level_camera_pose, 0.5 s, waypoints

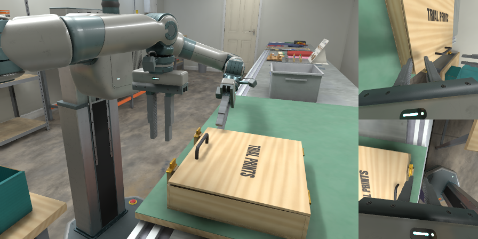R -45 279 644, 0 100 0, -94 0 35, 30. L 149 353 895, -28 66 -70, -21 -75 -62, 37. Base. Camera 447, 0 35 94, 100 -1 0
R489570411500600500406500535030 L537588474472566430479425438037 B500500500

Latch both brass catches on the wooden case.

L538586477472566430479425438037
